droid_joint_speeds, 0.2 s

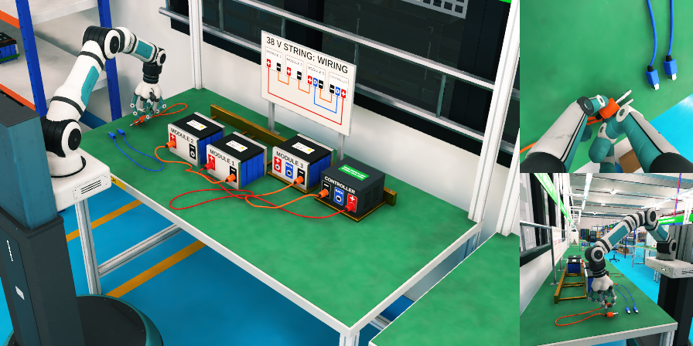R joints -26 53 71 9 68 -75, 596 300 45, -25 4 -97, -11 99 7, 21, tips 0 -9 148, -17 8 92, 10 21 146, -12 21 149, -26 -8 108. Torso joints 632. Base. Camera -843 -1760 1394, 60 59 -54, 71 -71 1

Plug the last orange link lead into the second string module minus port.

[0.15, -0.53, 0.75, 0.20, -0.33, 0.76, 0.97, 0.000, -0.041, 0.028, 0.000, 0.000, 0.000, 0.000, 0.000, 0.000, 0.000, 0.000, 0.000, 0.000, 0.000, 0.000, 0.000, 0.000, 0.000, 0.00]
